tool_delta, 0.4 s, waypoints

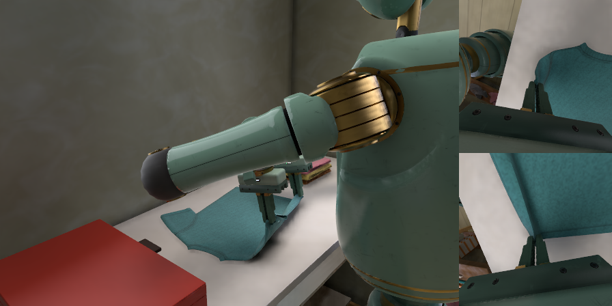R 205 492 1060, 19 97 -13, -82 23 53, 5. L 85 438 805, 16 98 -10, -82 19 53, 4. Base. Camera 1312, -1 32 95, 100 3 0

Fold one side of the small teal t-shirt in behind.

R501512493519499500502 L501544481514500500501
